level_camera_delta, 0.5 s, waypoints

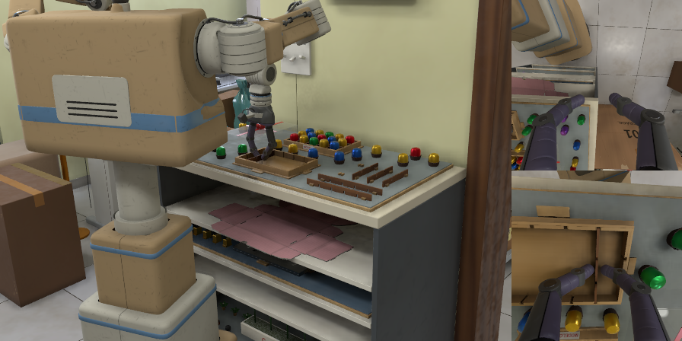R -7 518 1652, -4 100 3, -72 -5 69, 9, tips 0 -12 145, 0 13 146. L -409 365 1727, 0 100 -1, -78 0 63, 35, tips 0 26 147, 0 -25 146. Base. Camera 550, -1 32 95, 100 4 0

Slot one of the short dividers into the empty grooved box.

R503474499500500500507t500495502i500502500 L500500500500500500499t500500500i500500501
